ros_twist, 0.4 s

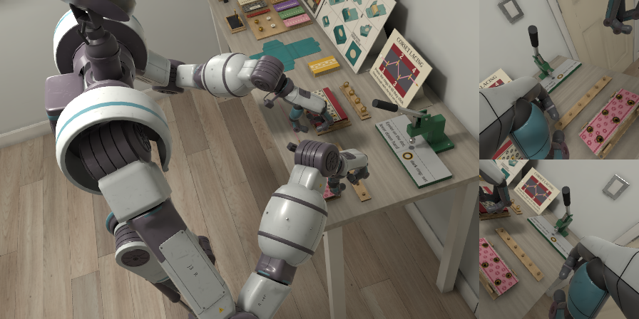R 538 -170 155, 0 0 -100, 94 35 1, 10, tips 24 36 133, 26 80 136, 8 55 93. L 535 110 117, -2 -7 -100, -95 31 -1, 10, tips 24 -37 134, 26 -80 136, 9 -54 93. Base. Camera 189 -1028 1293, 6 69 -72, 95 -26 -17

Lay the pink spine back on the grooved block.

right_twist: {linear: {x: 0.000, y: 0.000, z: 0.000}, angular: {x: 0.00, y: 0.00, z: 0.00}}
right_gripper: {position: 0.010}
right_thumb: {thumb_x: 0.000, thumb_y: 0.000, thumb_z: 0.000}
right_index: {index_x: 0.000, index_y: 0.000, index_z: 0.000}
right_middle: {middle_x: 0.000, middle_y: 0.000, middle_z: 0.000}
left_twist: {linear: {x: 0.007, y: 0.121, z: 0.068}, angular: {x: 0.10, y: -0.05, z: -0.04}}
left_gripper: {position: 0.010}
left_thumb: {thumb_x: 0.000, thumb_y: 0.000, thumb_z: 0.000}
left_index: {index_x: 0.000, index_y: 0.000, index_z: 0.000}
left_middle: {middle_x: 0.000, middle_y: 0.000, middle_z: 0.000}
cmd_vel: {linear: {x: 0.000, y: 0.000}, angular: {z: 0.000}}
